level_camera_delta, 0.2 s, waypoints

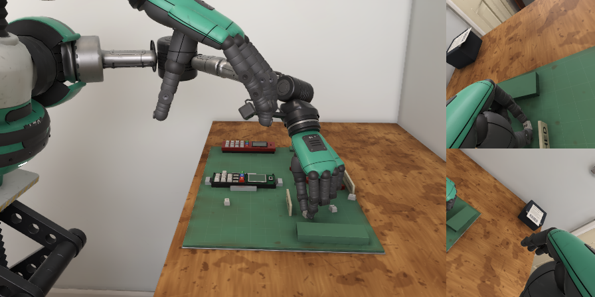R -13 110 479, 0 100 0, 100 0 -7, 96, tips 15 -12 123, 21 106 124, 4 106 125, -13 107 122, -28 104 102. L 152 343 707, 0 100 0, -31 0 95, 2, tips 15 -34 124, 16 -58 125, 6 -44 72, -10 -40 64, -22 -39 57. Base. Camera 365, 0 31 95, 100 0 0

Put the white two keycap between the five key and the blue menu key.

R500500500 L499500500500501500499t501494498i501505498m500500497r500500497l500499498 B500501500
